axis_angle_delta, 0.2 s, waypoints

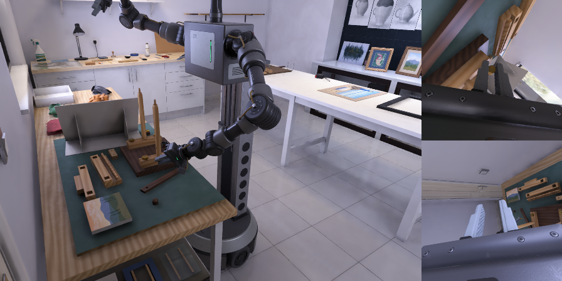R 548 -278 717, 60 62 -51, 0 -63 -78, 28. L 492 199 120, 53 -71 -46, 56 -11 82, 13. Base. Camera 928 1197 736, -52 -73 -43, -82 58 1

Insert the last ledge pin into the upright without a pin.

right position: 0.0 0.0 0.0
left position: -1.9 -0.8 0.3; rotation: -0.52 0.62 0.59 20.3; gripper: 0.0
base: 0.0 0.0 0.0
